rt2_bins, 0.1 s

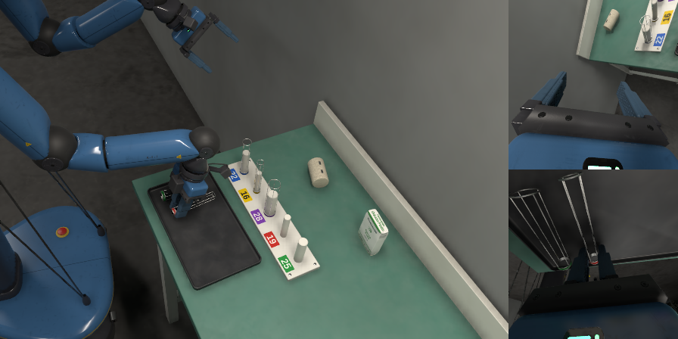R 469 -270 876, -31 -8 -95, 25 -97 0, 21. L 638 15 1125, 71 -25 -66, -71 -21 -68, 94. Camera 367 -1010 1924, 24 60 -76, 96 -28 8

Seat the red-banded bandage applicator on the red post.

0 135 124 140 129 116 126 211 128 128 128 128 128 128 0
